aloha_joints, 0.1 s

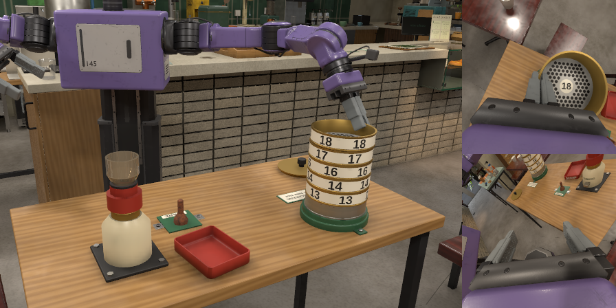R joints 113 63 68 108 135 60 -61, 487 -112 281, 2 85 -52, 92 -22 -33, 94. L joints 104 78 78 69 52 76 15, 571 682 217, 42 37 -83, 66 -75 1, 6. Torso joints 742. Base. Camera 1564 365 491, -94 2 -34, 1 100 2
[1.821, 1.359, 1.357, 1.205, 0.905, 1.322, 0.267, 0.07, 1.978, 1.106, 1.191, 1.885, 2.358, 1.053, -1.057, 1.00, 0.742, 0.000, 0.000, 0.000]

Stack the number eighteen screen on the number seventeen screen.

[1.821, 1.361, 1.357, 1.210, 0.903, 1.323, 0.270, 0.27, 1.978, 1.107, 1.191, 1.885, 2.358, 1.053, -1.057, 1.00, 0.742, 0.000, 0.000, 0.000]
